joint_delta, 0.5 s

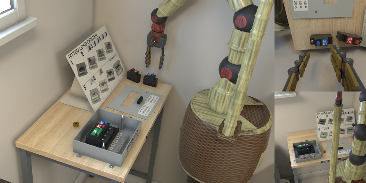R joints 20 0 35 107 -10 36 73, 461 -189 126, 1 -11 -99, 100 8 0, 55. Torso joints 266. Camera -97 1357 975, 32 -78 -53, -90 -43 10

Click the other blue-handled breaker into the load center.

R497514510495495482505500
